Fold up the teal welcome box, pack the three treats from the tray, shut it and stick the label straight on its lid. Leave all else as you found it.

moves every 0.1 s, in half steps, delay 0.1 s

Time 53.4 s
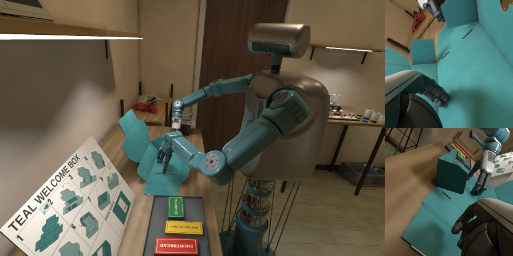C522 R487649564499600492488491401029t516516607i516578608m506544574e548570597 L474650485481598495532501405084t514503624i519405625m504405625e528598405

R497524498
R498530496
R498526496
R498518492
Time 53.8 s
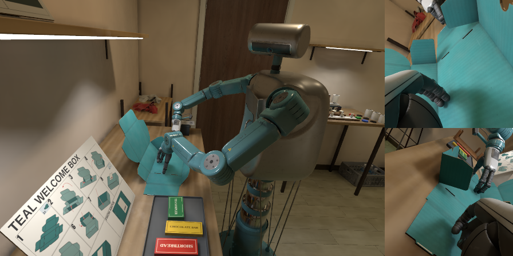C522 R487654563499600492488491401029t516516607i516578608m506544574e547573595 L474650485481598495532501405084t514503624i519405625m504405625e528598405

R497508485
R498508480
R498508480
R499508486
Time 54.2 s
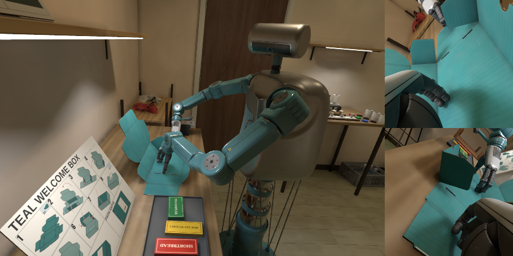C522 R486654561498600492487492401030t516516607i516578608m506544574e546573595 L474650485481598495532501405084t514503624i519405625m504405625e528598405

R499506490
R499498490
R499488490496500500500t501502500
R499480490
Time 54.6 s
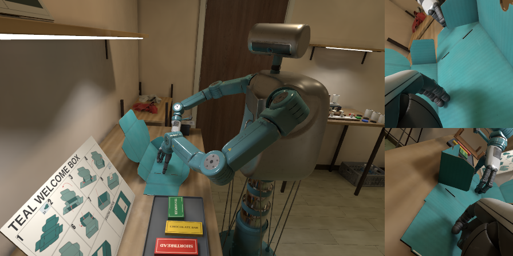C522 R486653560498600492487492401031t516515608i516578608m506544574e547572596 L474650485481598495532502405084t514504624i519405625m504405625e528599404

R499474490t501503499
R496474486
R496474484496500500500t500504498e499482506
R497468473
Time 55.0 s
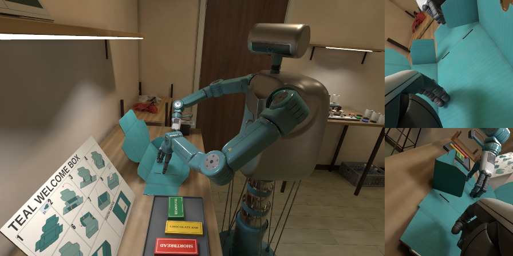C522 R486648559498600490487490401031t517514608i516578608m506544574e548569598 L474650485481598495531502405084t514504624i519405625m504405625e528598404

R498462464493498500500t500505497
R498462455486498501500
R496464451478498501500t499505497
R496474447472498500500
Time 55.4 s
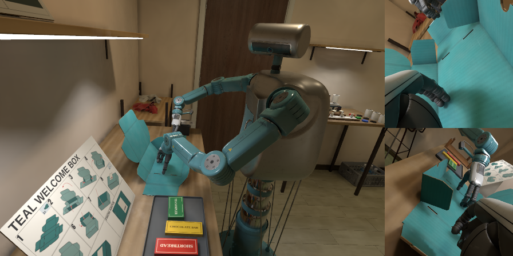C522 R486639553496598482487482403028t517518606i516578608m506544574e549567600 L474650485480598496531502405084t512505624i518406625m504405625e528599404

R496486454474498501500
R496504491496500500500t498500500
R497520533518500497500t498498500
R499534557525500496500t498497501
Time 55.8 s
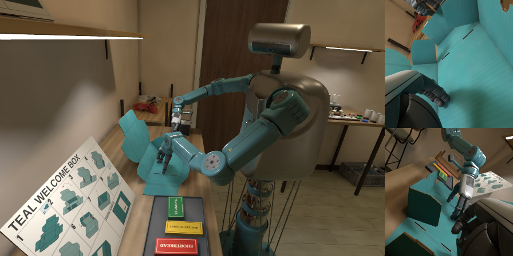C522 R486638551497598479487479403025t516520605i516578608m506544574e549567599 L474650485480598496531502405084t512505624i518406625m504405625e528599404

R499542562521500496500t499497501e495496497
R499552557515500497500t500497501e491508492
R497556545t501498501e492520486
R499540525
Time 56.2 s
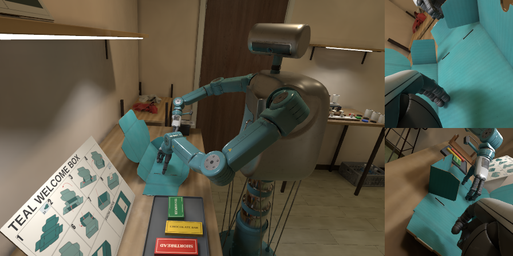C522 R487648563499599490487490401029t515517607i516578608m506544574e548569598 L474650485480598496531502405084t512505624i518406625m504405625e528599404

R498516508
R497504501
hold
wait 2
R498490480
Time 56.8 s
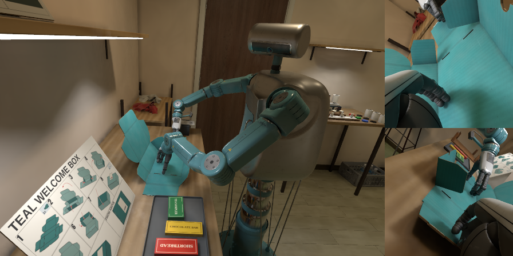C522 R487650564498599490487490401029t516517607i516578608m506544574e548570597 L474650485480598496531502405084t513505624i518406625m504405625e528598404

R500480461500502500500
R499482462498502499500
R497486473
R496476470493500500500
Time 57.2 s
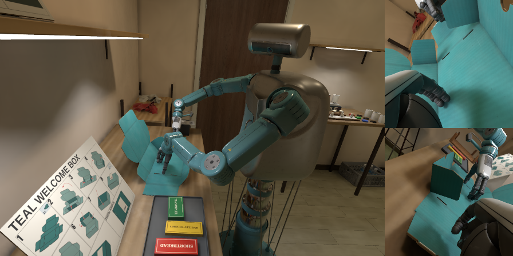C522 R487646558498599490486490401029t516516607i516578608m506544574e548568598 L474650485480598496531502405084t513505624i518406625m504405625e528598404

R496464459487500502500
R497464450477500503500
R494468450470500504500
R495468453470500504500t500501499
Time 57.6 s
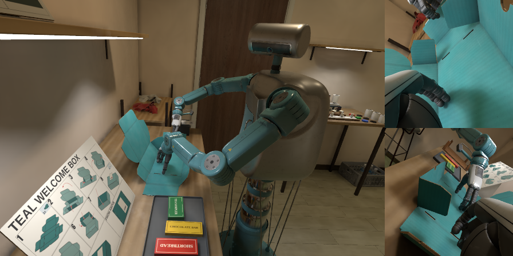C522 R487639549496598478487478403029t516516607i516578608m506544574e550569599 L474650485481598496531502405084t513505624i518406625m504405625e528598404

R495466453473500503500
R496464451476500502500
R496462451478500501500e506522497
R497466450480500502500e506526494
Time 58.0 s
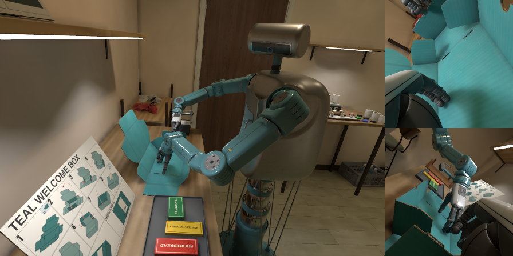C522 R486631538494592460487460409029t516517607i516578608m506544574e551572599 L474650485480598496531502405084t513505624i518406625m504405625e528599404

R496472447480500502500e503528490
R495478444480500502500e499532486
R494486441483500502500e498538480
R494494439486500501500
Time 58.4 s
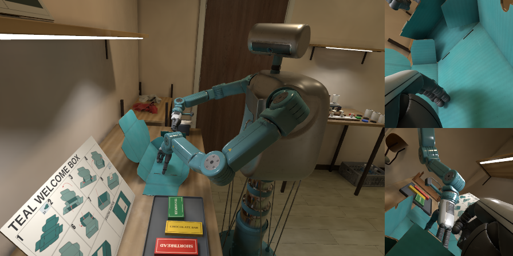C522 R486624526492585448488447416028t516517606i516578608m506544574e551578596 L474650485480598496531502405084t513505624i518406625m504405625e528599404

R494498446490500501500t500499500
R497488494505500499500
R498478547521500496500 L505528491
R500476576530500496500 L507508488
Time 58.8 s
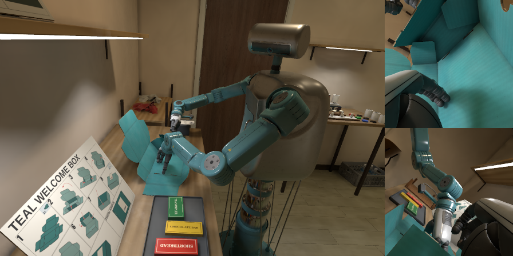C522 R485621521493585447488447416029t516517607i516578608m506544574e551577596 L474650485481598496531502405084t513505624i518406625m504405625e528599404

R500482581530500496500 L510486483
R501484579530500496500e508450526 L518470473
R504484574527500497500 L521462468t501501500i501500500
R503488548517500498500 L516476477
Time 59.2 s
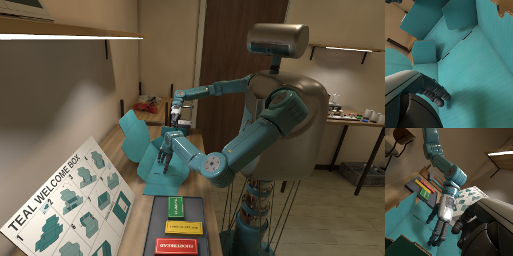C522 R486618538495594467487466407029t516517607i516578608m506544574e553567602 L477646480481598495531501405082t515502625i521405625m504405625e529598398

R501498519
R498502503501500498500
hold
hold
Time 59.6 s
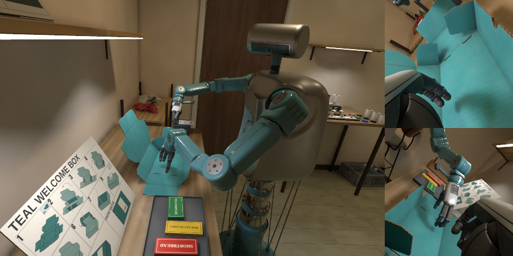C522 R486617543496596471487471405029t516517607i516578608m506544574e554566603 L478644479482598495531501405083t515503625i521404625m504405625e530597396

Rt501498504i500503505m500500504
Rt503491512i500512514m500502520
Rt500482516i502522516m498522542
Rt496477513i504524511m498555546
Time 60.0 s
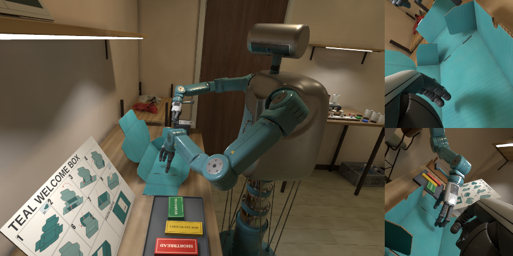C522 R486617543496596471487471405044t518508618i516590621m506545594e554566603 L478644479482598495531501405083t515503625i521404625m504405625e530597396

Rt499480505i505515503m499554531
Rt501488501m500543511
Rt500495499i502501500m501520500
hold
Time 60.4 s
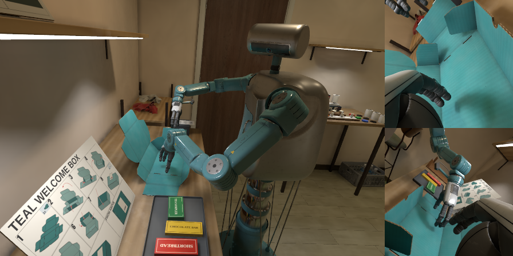C522 R486617543496596471487471405096t517488623i521605624m504602626e554566603 L478644479482598495531501405083t515503625i521404625m504405625e530597396

hold
hold
Lt500501500i499498501m500509499
Lt500505500i497494500m500527490
Lt500508499i495492499m501546469
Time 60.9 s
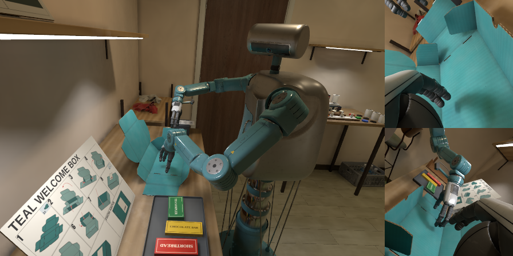C522 R486617543496596471487471405096t515488623i521606624m504606625e554566603 L478644479482598495531501405081t515504625i520401626m504415623e530597396

Lt500508498i495493498m502542455
hold
hold
Lm501502493
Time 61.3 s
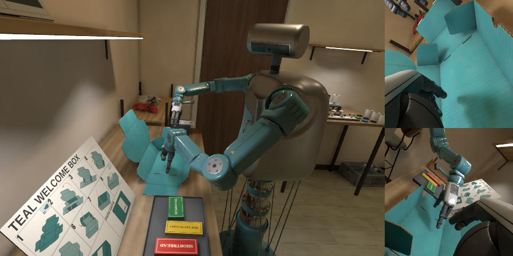C522 R486617543496596471487471405096t515488623i521606624m504606625e554566603 L478644479482598495531501405071t515512623i515395624m506456580e530597396

Lm501500495
hold
R501500498i500497501m500499500 Lt500496501i500505501
R505500475507506504500t500506501i500490501m500495500 L506500478499502497500t500487502i500512502m500500499
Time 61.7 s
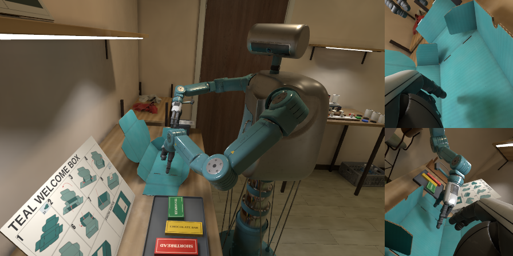C522 R486617543496596471487471405096t515488623i521605624m504606625e554566603 L478644479482598495531501405071t515512623i515395624m507456575e530597396

R511498444518514508500t500509501i500491501 L515500451501504494500t501484501i500517498
R514496423525518512500m500495500 L520498433502506492500t500485496i500514495
R516496417526518515500m500495500 L520498429503506490500t500488490i500512488
R513506417525518512500t500501500i500499500m500499500 L519498430502506489500t501488483i501511484
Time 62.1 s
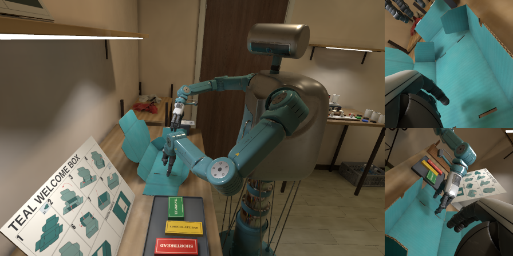C522 R488617529486598489477486404086t515497624i521596625m505600625e552562603 L482644466487599497527501404042t515493621i515415620m506456574e533595385

R508522417522520510500i500500501m500496500e450486467 L518500432502506489500t501491486i500504492
R501546427518518506500i500500501 L519502430502506489500t500495491i500503493
R494570441511516502500t500501500i501500500 L519502430503506490500t499497499i500501500
R485586459506514497500i500499499 L521506431502506492500t499500500i500500499
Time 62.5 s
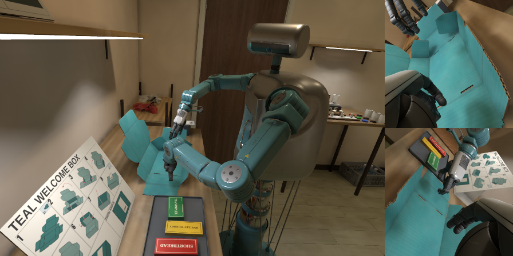C522 R488626514481598504466497406084t515497624i521596626m505596625e542564594 L486644451494600499523500403030t516484607i516422609m506456574e539590374

R479590469503510495500 L520508433501504494500t500498500i500502500
R465588480503510495500 L523512432500504493500t501494498i501506498m500500497
R449582492502510497500i500501500 L525512433t501489497i502511497
R459562499 L535512444497504498500t500500499i500500499m500501500
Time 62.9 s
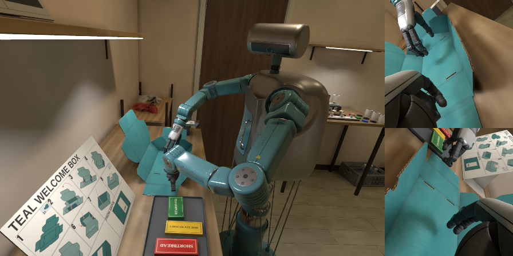C522 R481644510486599507458501409083t515498624i521595625m505596625e536573584 L491646437498600499520500402022t516479606i517427607m507456572e546586366

R481542501 L550512457492504502500t500505500i500495500m500500502
R496530502e498508492 L562510476486504508500i499493501
R501526503 L571506493483502513500
R502526504 L569506512483502513500
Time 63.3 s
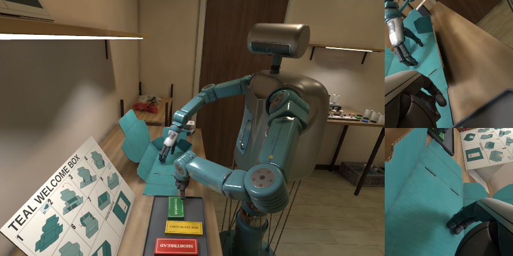C522 R479650509485599506458499409083t515497624i521595625m505596625e535576581 L504648431492599491518492402029t516483607i516423608m506456574e554582358

R501526505 L563508527485502510500
R501526505502500497500 L543510546492502507500
L522512561
Rt501502501 L481510549499500497500
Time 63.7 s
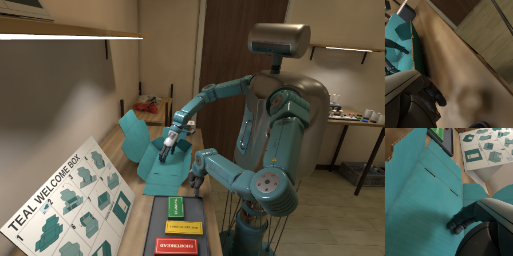C522 R479650509485599505458498409084t514496624i520594625m505596625e535576581 L514650439486598484518487402029t516483607i516423608m506456574e555587361

Ri501503500 L433504524500500493500
L413494515509500489500
Rt501503501i501504500 L421484526518502485500
L436478546522502485500
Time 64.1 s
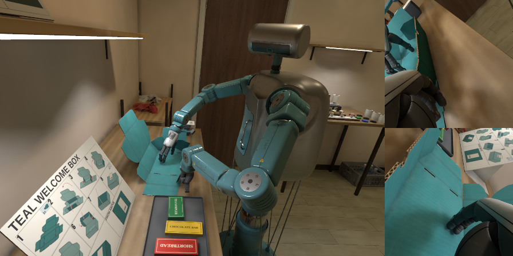C522 R478650509485599505458498409084t515496624i521594625m505596625e535576581 L500649445493599490516491402029t516483607i516423608m506456574e546590369

Ri501505500 L452478567521500487500
Rt501503500i502505500 L475488583514500492500e458516552
Rt502504500 L497500589
Rt501502500i501503499 L514510575
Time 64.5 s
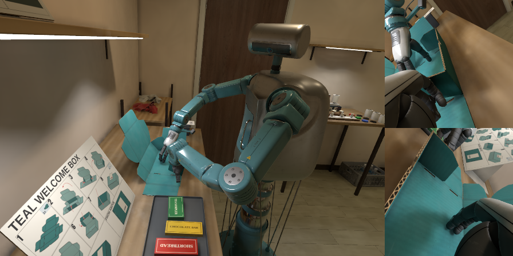C522 R478650509485599505458498409083t515497624i521594626m505596625e535576581 L495646461500600500515500401029t516483607i516423608m506456574e537593380

Rt500506501i500498500m500498500 L523516552i500499499
Rt500508501i500496500m500497500 L528520535
Rt500507501i500498500m500498500 L533520526
Rt500505501i500499500 L516490512
